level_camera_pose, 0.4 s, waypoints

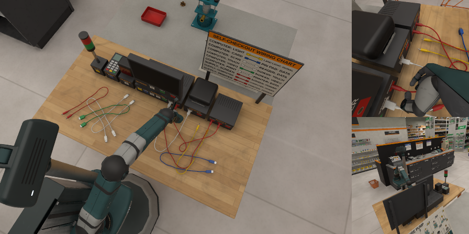R -12 1183 472, -25 69 68, 66 63 -40, 9, tips 18 30 107, 17 64 108, 6 43 74. Base. Camera 2088, 0 94 35, 100 0 0
R497796368475569568566563460009t500500500i500500500m500500500 B500500500

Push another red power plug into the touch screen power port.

R497789357478568570574558467013t500497500i500502500m500500499
